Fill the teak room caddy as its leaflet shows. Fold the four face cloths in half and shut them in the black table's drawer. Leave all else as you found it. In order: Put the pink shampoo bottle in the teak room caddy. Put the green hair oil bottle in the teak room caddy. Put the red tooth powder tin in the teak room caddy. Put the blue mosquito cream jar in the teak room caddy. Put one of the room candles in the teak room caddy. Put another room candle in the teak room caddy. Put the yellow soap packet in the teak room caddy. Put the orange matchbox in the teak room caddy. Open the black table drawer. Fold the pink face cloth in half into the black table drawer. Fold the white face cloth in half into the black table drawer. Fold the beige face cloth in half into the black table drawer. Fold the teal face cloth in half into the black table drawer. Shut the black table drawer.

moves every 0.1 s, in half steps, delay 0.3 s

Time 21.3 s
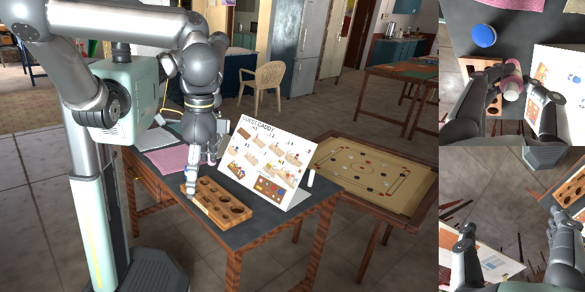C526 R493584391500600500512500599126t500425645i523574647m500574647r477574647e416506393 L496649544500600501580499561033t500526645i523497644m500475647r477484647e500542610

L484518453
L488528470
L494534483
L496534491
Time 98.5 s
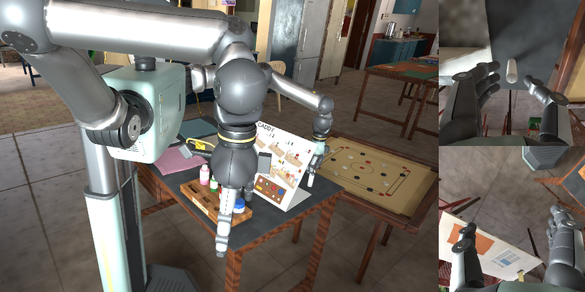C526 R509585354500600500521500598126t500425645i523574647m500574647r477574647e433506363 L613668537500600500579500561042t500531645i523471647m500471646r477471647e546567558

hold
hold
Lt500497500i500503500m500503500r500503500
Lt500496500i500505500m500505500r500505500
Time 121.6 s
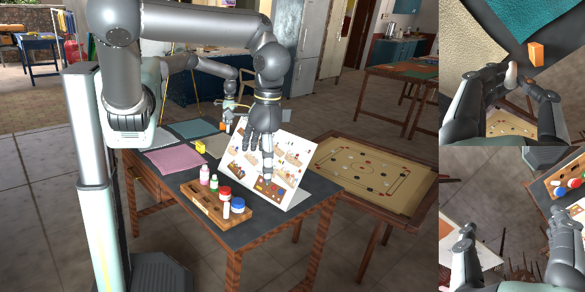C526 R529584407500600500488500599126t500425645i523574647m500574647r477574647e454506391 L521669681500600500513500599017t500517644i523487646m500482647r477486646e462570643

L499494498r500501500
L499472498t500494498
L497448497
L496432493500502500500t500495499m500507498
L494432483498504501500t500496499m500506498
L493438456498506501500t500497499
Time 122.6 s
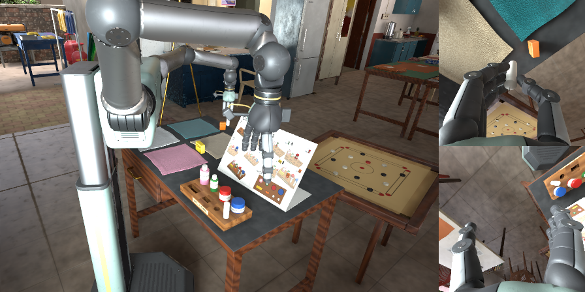C526 R529584407500600500488500599126t500425645i523574647m500574647r477574647e454506391 L520652674500600499517500599017t500517645i523487646m500482648r477487646e453562646

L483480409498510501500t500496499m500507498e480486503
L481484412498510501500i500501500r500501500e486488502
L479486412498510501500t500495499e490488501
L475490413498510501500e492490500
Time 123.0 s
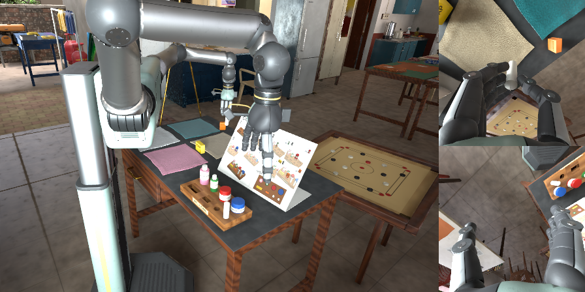C526 R529584407500600500488500599126t500425645i523574647m500574647r477574647e454506391 L517646656500600500522500598017t500518645i523487646m500483647r477486646e446561648

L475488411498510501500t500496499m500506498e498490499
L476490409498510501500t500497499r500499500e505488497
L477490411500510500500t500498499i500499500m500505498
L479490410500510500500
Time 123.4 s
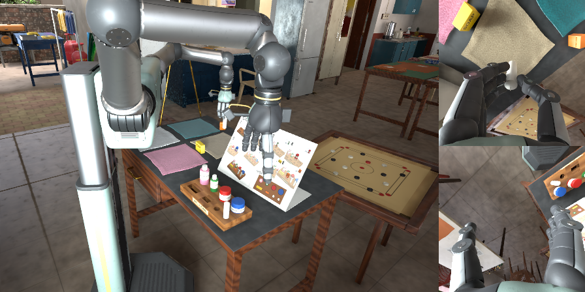C526 R529584407500600500488500599126t500425645i523574647m500574647r477574647e454506391 L513644638500600500529500596017t500517645i523487646m500483647r477487646e442559648

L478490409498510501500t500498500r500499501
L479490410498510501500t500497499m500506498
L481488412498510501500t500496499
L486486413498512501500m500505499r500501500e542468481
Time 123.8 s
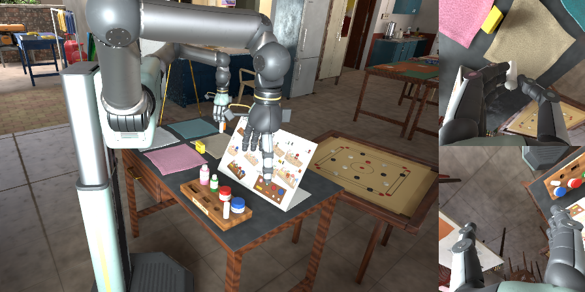C526 R529584407500600500488500599126t500425645i523574647m500574647r477574647e454506391 L508642618500600500537499593017t500518645i523487646m500483647r477486646e443557648

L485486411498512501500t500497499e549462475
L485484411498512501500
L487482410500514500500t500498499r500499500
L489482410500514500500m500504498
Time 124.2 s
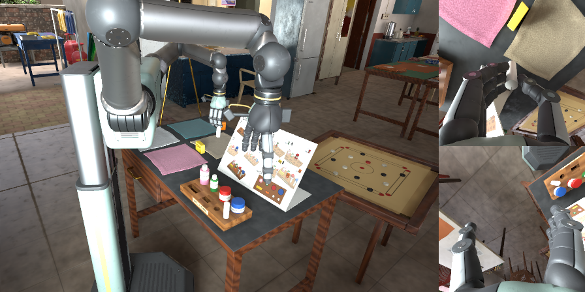C526 R529584407500600500488500599126t500425645i523574647m500574647r477574647e454506391 L504639596500600500545500589017t500518645i523487646m500483647r477486646e453550644

L489482410498514501500i500499501m500504499
L491484409498514501500e562462451
L491486411498512501500t500497499m500505499r500501500e563462440
L491488411498512501500i500501500m500506498e562468436
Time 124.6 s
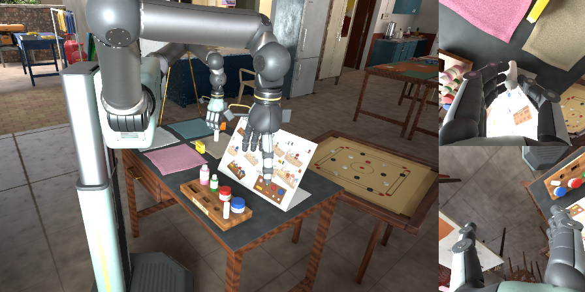C526 R529584407500600500488500599126t500425645i523574647m500574647r477574647e454506391 L502636579500600501553500585018t500518645i523487646m500483647r477485646e463544638

L491492411498512501500m500505498
L495494410498512501500
L498496412500512500500r500499500
L499500407500510500500m500504499
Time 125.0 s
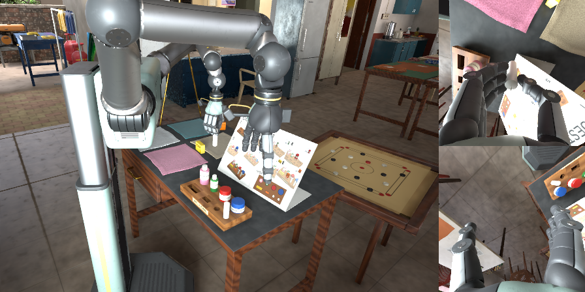C526 R529584407500600500488500599126t500425645i523574647m500574647r477574647e454506391 L500633557499600500562500579017t500518645i523486647m500483647r477486646e480535621

L500500405498510499500t500498500i500499500e551488410
L500500405498510499500e545488410
L502500404498508501500e540494409
L504502404498508501500t500498499
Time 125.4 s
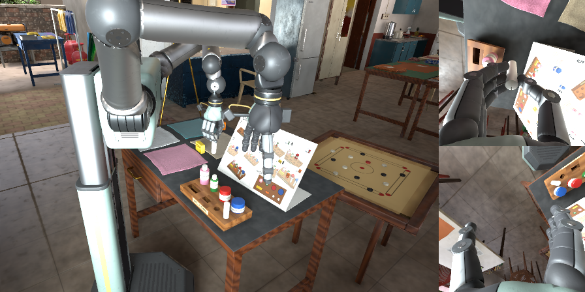C526 R529584407500600500488500599126t500425645i523574647m500574647r477574647e454506391 L500633540499600501567500574017t500518645i523487647m500483647r477485646e491533607

L506502405499510498500
L505502410499510498500m500503499
L504502414498508501500
L505504418498508501500t500497499m500504499
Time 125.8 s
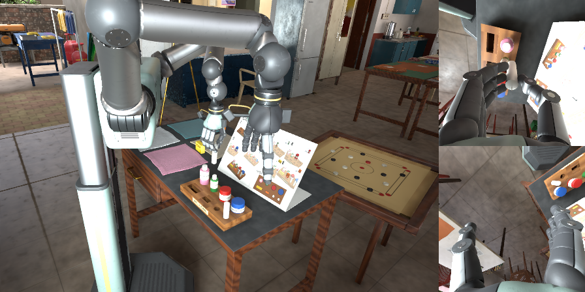C526 R529584407500600500488500599126t500425645i523574647m500574647r477574647e454506391 L501633515499600500573501568018t500519646i523486647m500483647r477485646e501531581

L505506422499508498500i500501500e506504420
L504512429499508498500t500496499r500501500e503508425
L506522434e503516431
L505548441498502501500
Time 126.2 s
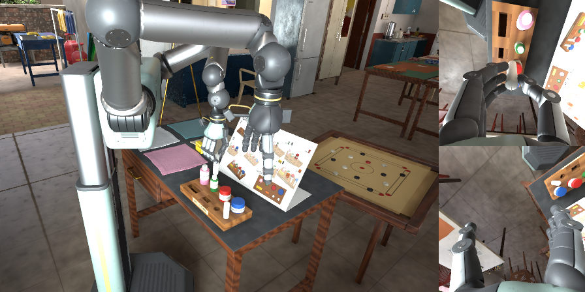C526 R529584407500600500488500599126t500425645i523574647m500574647r477574647e454506391 L502634498499600500577501564018t500519645i523486647m500483647r477485646e504533567

L505572449t500498500
L502576468i500499500r500499500
L500570485
L497554497t500498499m500504499
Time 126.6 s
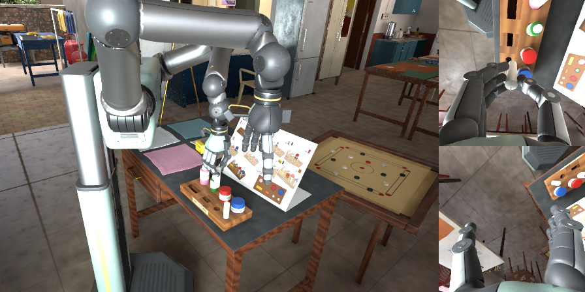C526 R529584407500600500488500599126t500425645i523574647m500574647r477574647e454506391 L504643482499600500579501561017t500518645i523486647m500483648r477486646e506540548

L497538503
L499520502m500503499
hold
hold
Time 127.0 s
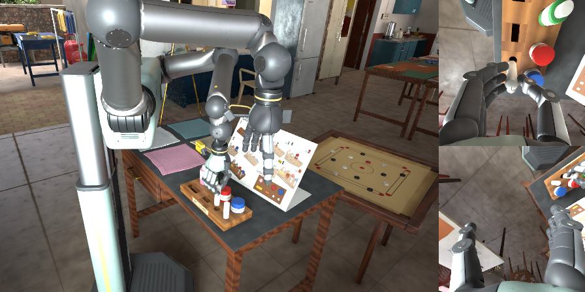C526 R529585407500600500488500599126t500425645i523574647m500574647r477574647e454506391 L504656478499600500579501561018t500519646i523486647m500483648r477485646e507547544

hold
Lm500504499
hold
L497498505
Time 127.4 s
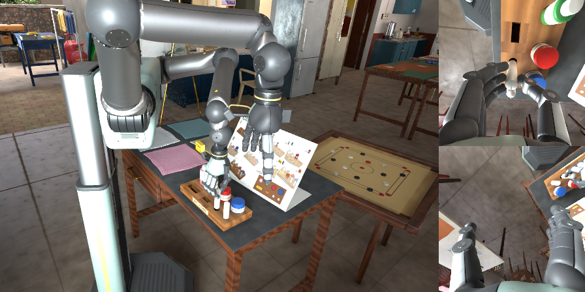C526 R529584407500600500488500599126t500425645i523574647m500574647r477574647e454506391 L504659478499600500579501561018t500519645i523486647m500483648r477485646e508549543

hold
L497498505
hold
hold
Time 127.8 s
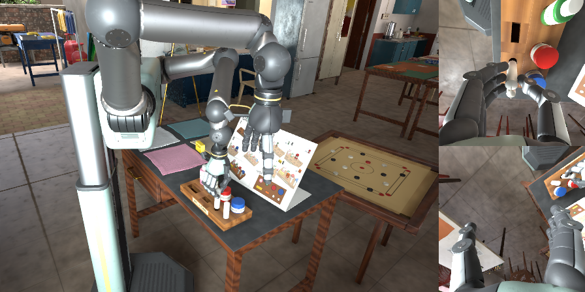C526 R529584407500600500488500599126t500425645i523574647m500574647r477574647e454506391 L504659479499600500579501561018t500519645i523486647m500483648r477485646e508549544

Lt500497499i500501500m500505498
L498500501t500494498i500502499m500507498r500502499
L498504501t500490497i500504499m500508497r500504499
L498506501t500490496m500508497r500504499
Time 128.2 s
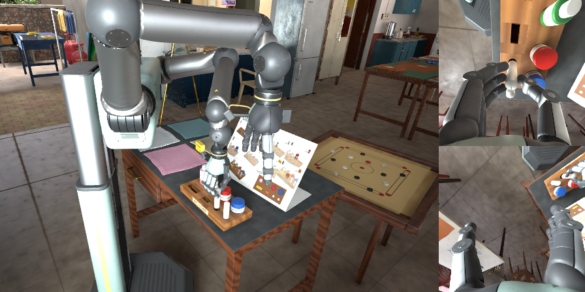C526 R529584407500600500488500599126t500425645i523574647m500574647r477574647e454506391 L504659479499600500579501561018t500519645i523486647m500483648r477485646e508549544

L499508502i500503499m500509497r500503499
L499508502i500502499m500511496r500502499
L497508503m500512496
L496508501t500493498
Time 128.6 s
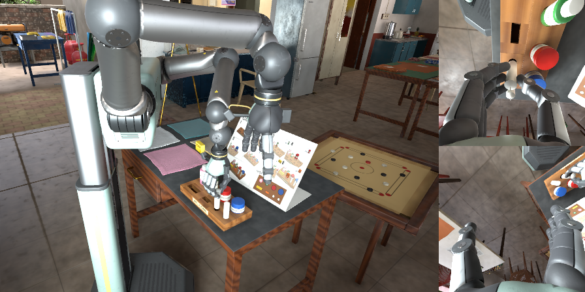C526 R529584407500600500488500599126t500425645i523574647m500574647r477574647e454506391 L504660479499600500579501561016t500516645i523489646m500482648r477488646e508550544

L498506501
L499498502
hold
hold
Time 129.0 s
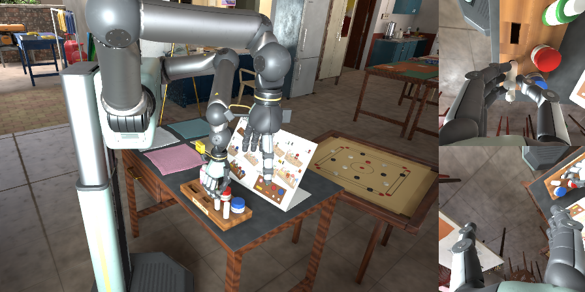C526 R529584407500600500488500599126t500425645i523574647m500574647r477574647e454506391 L504661479499600499579501561016t500515644i523490645m500482648r477489645e508551543

hold
hold
hold
hold
